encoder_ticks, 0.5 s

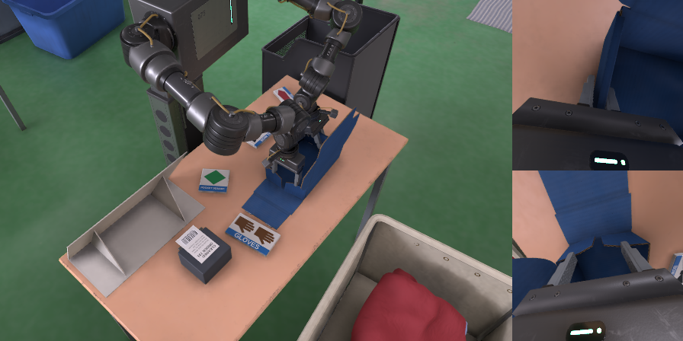R joints 83 18 -108 94 -70 -7 78, 497 -137 85, 0 1 -100, -100 4 0, 81. L joints 79 12 -123 100 -54 -41 -7, 504 109 23, 42 -2 -91, -3 -100 0, 14. Torso joints 816. Base. Camera 935 -927 1252, -36 51 -78, 82 57 -1
2997,2250,820,3115,1249,1964,2938,81,2952,2182,647,3190,1436,1584,1974,14,816,0,0,2048

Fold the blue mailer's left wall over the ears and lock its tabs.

2983,2249,812,3108,1260,1953,2930,83,2957,2155,647,3196,1375,1547,2025,0,815,0,0,2048
